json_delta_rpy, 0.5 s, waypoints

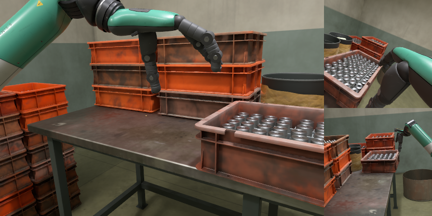R 590 -35 240, 43 -3 -90, 74 -56 37, 119, tips 21 -12 152, 30 128 154, 5 129 155. Camera 447 -495 289, 20 95 -24, 98 -22 -4

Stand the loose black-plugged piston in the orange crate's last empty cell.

{"arm": {"position": {"x": -10.7, "y": 1.1, "z": 2.0}, "rotation": {"roll": -0.2, "pitch": -1.1, "yaw": -0.1}, "thumb": {"thumb_x": 0.2, "thumb_y": -1.2, "thumb_z": -0.4}, "index": {"index_x": -0.1, "index_y": 1.3, "index_z": -0.4}, "middle": {"middle_x": 0.1, "middle_y": 1.2, "middle_z": -0.1}}}
